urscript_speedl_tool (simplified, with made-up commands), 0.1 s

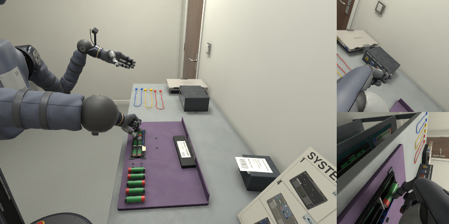R -119 523 804, 72 69 -1, -9 11 99, 47, tips 14 4 124, 15 89 125, 7 43 74, -10 40 66, -21 39 59. L -213 239 1031, 74 41 -53, -56 -7 -83, 96, tips 15 12 123, 21 -106 124, 4 -106 125, -13 -107 122, -28 -104 102. Camera 566, 2 44 90, 100 -4 0

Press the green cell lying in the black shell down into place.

right: speedl(in_tool([0.000, 0.000, 0.000, 0.00, 0.00, 0.00]), a=5)
right: rq_move(129)
right: set_thumb([0.000, 0.000, 0.000])
right: set_index([0.000, 0.000, 0.000])
right: set_middle([0.000, 0.000, 0.000])
right: set_ring([0.000, 0.000, 0.000])
right: set_little([0.000, 0.000, 0.000])
left: speedl(in_tool([0.000, 0.000, 0.000, 0.00, 0.00, 0.00]), a=5)
left: rq_move(0)
left: set_thumb([0.000, 0.000, 0.000])
left: set_index([0.000, 0.000, 0.000])
left: set_middle([0.000, 0.000, 0.000])
left: set_ring([0.000, 0.000, 0.000])
left: set_little([0.000, 0.000, 0.000])
